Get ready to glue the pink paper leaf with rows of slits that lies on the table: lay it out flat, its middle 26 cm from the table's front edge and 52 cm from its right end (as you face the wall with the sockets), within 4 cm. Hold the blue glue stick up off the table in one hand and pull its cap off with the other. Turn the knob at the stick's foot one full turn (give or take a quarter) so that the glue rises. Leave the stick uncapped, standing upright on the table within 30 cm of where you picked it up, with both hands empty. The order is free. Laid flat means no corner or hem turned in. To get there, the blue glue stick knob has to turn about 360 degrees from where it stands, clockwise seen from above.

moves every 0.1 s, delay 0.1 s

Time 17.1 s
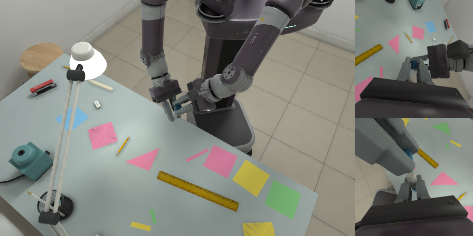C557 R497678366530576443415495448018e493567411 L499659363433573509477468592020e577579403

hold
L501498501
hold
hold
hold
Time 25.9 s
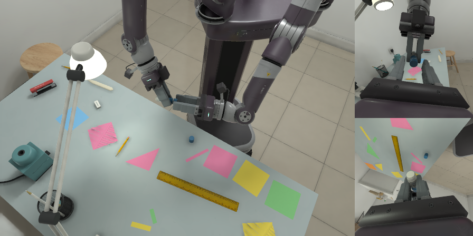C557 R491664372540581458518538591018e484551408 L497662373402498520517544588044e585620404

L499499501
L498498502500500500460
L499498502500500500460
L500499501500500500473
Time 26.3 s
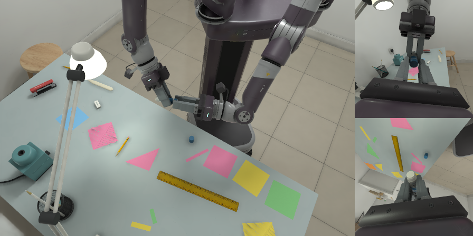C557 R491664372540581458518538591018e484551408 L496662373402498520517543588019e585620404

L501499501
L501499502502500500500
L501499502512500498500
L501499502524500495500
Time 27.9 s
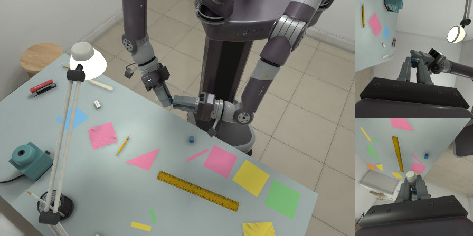C557 R491664372539582458518538591017e484550408 L496662373402497520501400494019e581614399

L501499502550502491500
L501499501549502491500
L501499501549502491500
L501499501549502491500
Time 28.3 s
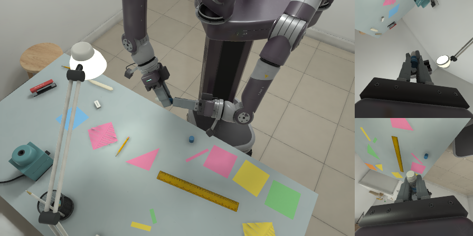C557 R491664372540582458518538591017e484551408 L496662373402497520486438423019e581612398

L501499501550502490500
L501499502550502490500
L501499502549502491500
L501499502549502491500
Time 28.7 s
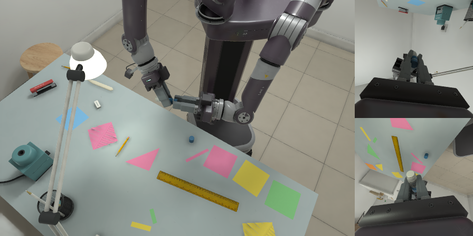C557 R491664372540581458518538591018e484551408 L496662373402498519481507402019e580611397

L501499502549502491500
L501499502550503491500
L501499502550503491500
L501499502549502491500
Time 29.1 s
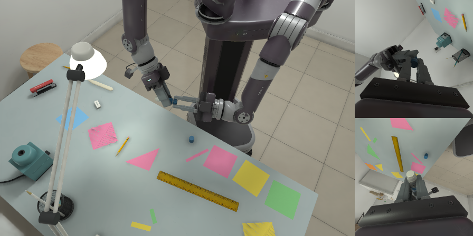C557 R491664372540582458518538591017e484550408 L496662373402498520485573433019e580611397

L501499502549502491500
L501499502549502492500
L501499502550502492500
L501499502550502492500
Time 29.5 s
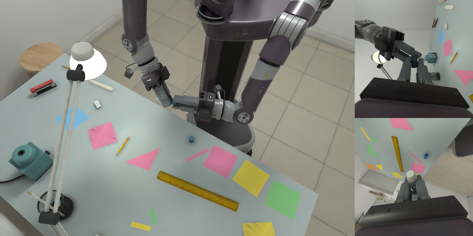C557 R491664372540582458518538591017e484550408 L496662373402498519496599489019e579610397

L501499502550503491500
L501499502548502492500
L501499501541502493500
L501499501532501495500
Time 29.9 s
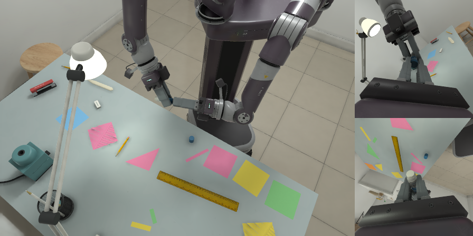C557 R491664372540582458517538591017e484550408 L496662373402498520511578561019e579610396

L501499501518501497500
L501498502506500499500
L501499502501500500500
hold
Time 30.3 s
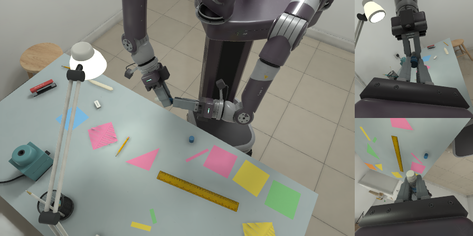C557 R491664372540582458517538591017e484550408 L496662373402498520513567573019e579610396

L501499501
L501498501500500500528
hold
hold
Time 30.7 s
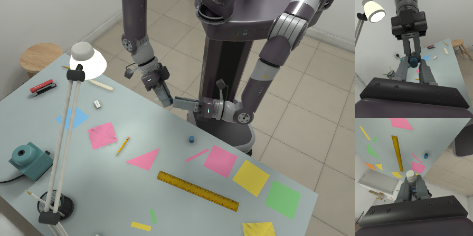C557 R491664372540581458518538591018e484551408 L496662373402498520513566574047e579610396

hold
R498499502 L503499501499500501500
R487500504499500501500 L514499499495500501500
R474502506497500503500 L526500496492500501500
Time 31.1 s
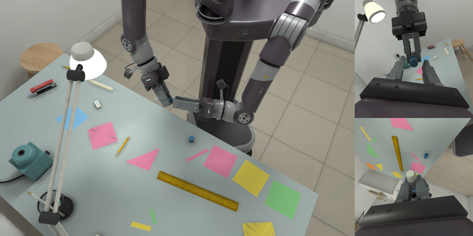C557 R489664373540581458517539591018e483551409 L498662373402498520513568572047e580609396

R465507507494500507500 L530500496491500502500
R461511508490500511500 L526500497491500502500
R460514509488500514500 L516499499
R460514510488500515500
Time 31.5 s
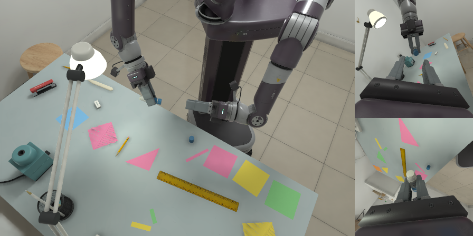C557 R473669376530580448511552585017e475557416 L508663371402498520511576564047e585607392

R460514511489500516500
R460515512490500517500
R460514512491500518500
R461514513492501518500
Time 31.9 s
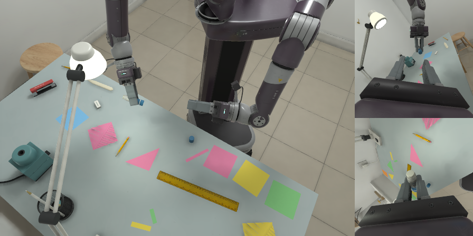C557 R456675380512576437496564577017e469565424 L508663371402498520511576564047e586607392

R461513515494501518500
R461513516495501519500
R461513517496502520500
R462514519498502520500
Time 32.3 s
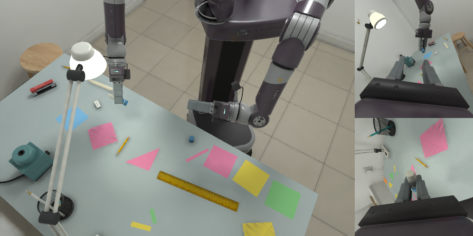C557 R439681387492572431479567572017e466574431 L508663371402498520511576564047e586607392

R462513520499502519500
R463513520500503519500
R464513521502503520500
R465512522503503520500
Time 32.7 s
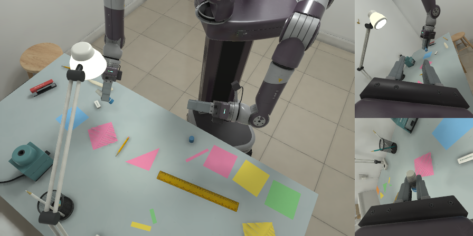C557 R425686394474567431466560572017e464581436 L508663371402498520511576564047e586607392

R466512523504504519500
R466512524505504518500
R466512525507504518500
R468512525508504518500
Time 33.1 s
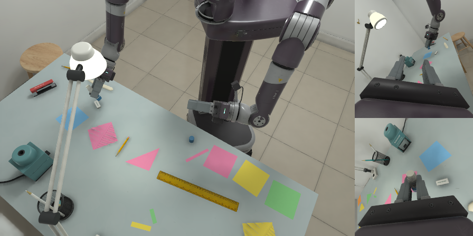C557 R409693405452562438454542578017e464593442 L508662371402498520511576564047e586607392

R469511526509505517500
R470511527509505516500
R471511528510506516500
R472512527511506515500
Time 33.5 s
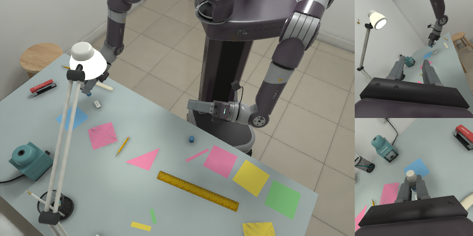C557 R396698416434556449451521585017e464603445 L508662371402498520511576564047e586607392

R475516526511506514500
R478520524510505513500
R487526515507503508500
R495528506503502503500
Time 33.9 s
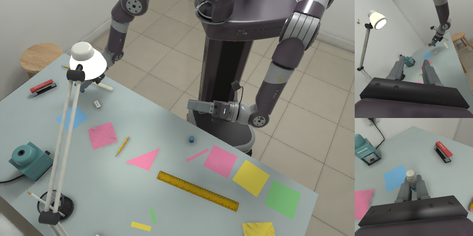C557 R387706425423550460454501589017e466617447 L508662371402498520511576564047e586607392

R501522502e510530498 Le499501501
R502513501
R502507500
R501506500
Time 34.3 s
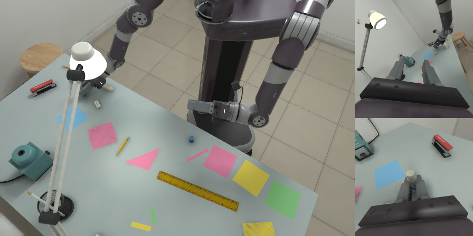C557 R387714426423550461455500590017e469626446 L508662371402498520511576564047e586607392

R501504500
hold
hold
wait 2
L501500500
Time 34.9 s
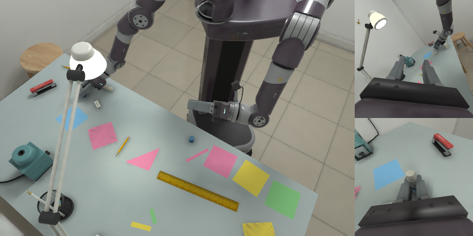C557 R386714426422550461456500590017e469627446 L508662371402498520511576564047e586607392

L501500499
hold
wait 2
R502503500
R502504500
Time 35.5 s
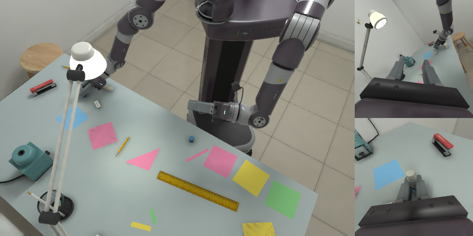C557 R386714426422550461456500590017e469627446 L508663370402498520511576564047e586608392

L500499501
hold
R502504500501500499500
hold
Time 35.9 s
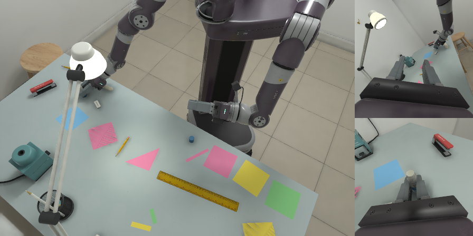C557 R386714426422549461455500590017e469628446 L508663371402498520511576564047e586607392

hold
R502502500
R502501500500500499540
R502501500500500499540
R501498501500500500526
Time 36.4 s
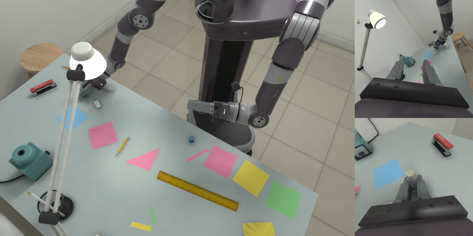C557 R387715425422550461455500590050e469628446 L508663370402498520511576564047e586607392

hold
R503497501
R509494504
R516488508
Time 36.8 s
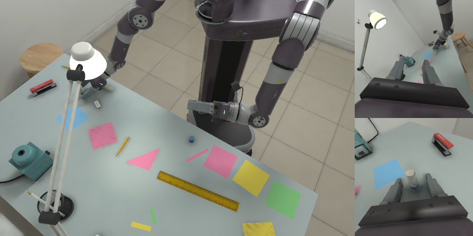C557 R387714426422550461455500590061e469626447 L508663370402498520511576564047e586607392

R521480511
R524474513
R522470512
R518470509
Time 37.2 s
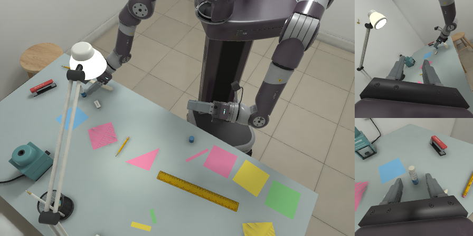C557 R395707430422550462456500590061e471616449 L508663370402498520511576564047e586607392

R513475506
R508482504
R504490502
hold
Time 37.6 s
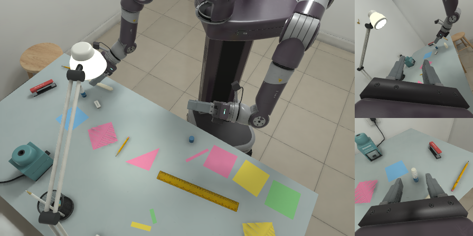C557 R401697433422550462456500590061e473604452 L508663370402498520511576564047e586607392

hold
hold
hold
hold
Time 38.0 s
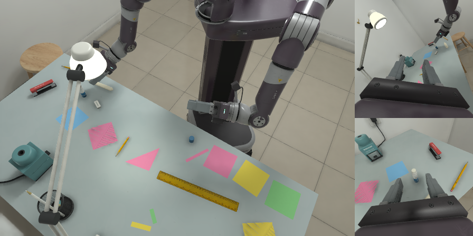C557 R401697433422550461455500590061e473604452 L508663370402498520511576564047e586607392

hold
hold
hold
hold
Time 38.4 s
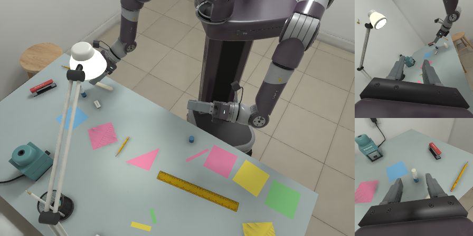C557 R401697433422550461455500590061e473604452 L508663370402498520511576564047e586607392

done
